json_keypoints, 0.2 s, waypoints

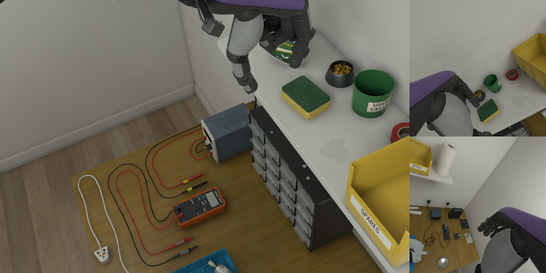R 551 103 185, 0 0 -100, 100 0 0, 168, tips 26 -19 216, 37 182 218, 7 183 219, -22 184 213, -49 181 180. L 651 836 153, 4 2 -100, -63 -77 -4, 49, tips 26 -30 218, 26 -134 220, 11 -76 130, -17 -71 116, -37 -68 104. Camera 831 221 745, -32 55 -77, 92 36 -13
{"right": {"points": [551.8, 103.1, 304.6, 457.4, 102.6, 184.9, 645.4, 102.6, 184.3], "thumb": [26.2, -18.5, 216.2], "index": [36.9, 182.3, 218.3], "middle": [6.9, 183.1, 219.3], "ring": [-21.9, 183.8, 212.8], "little": [-49.1, 180.7, 180.0]}, "left": {"points": [646.4, 833.7, 272.6, 629.5, 808.8, 151.4, 672.9, 862.2, 153.9], "thumb": [26.3, -29.9, 217.9], "index": [26.4, -133.9, 219.8], "middle": [10.9, -76.0, 129.7], "ring": [-17.3, -70.6, 115.7], "little": [-37.5, -68.1, 104.5]}}

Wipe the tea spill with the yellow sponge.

{"right": {"points": [551.8, 102.8, 304.4, 457.8, 102.7, 184.4, 645.8, 102.7, 184.4]}, "left": {"points": [636.2, 823.8, 284.3, 615.4, 797.5, 164.1, 658.8, 850.6, 164.5], "thumb": [26.3, -30.1, 217.9], "index": [26.4, -133.5, 219.8], "middle": [10.8, -75.8, 130.2], "ring": [-17.4, -71.0, 115.0], "little": [-37.1, -68.2, 104.5]}}
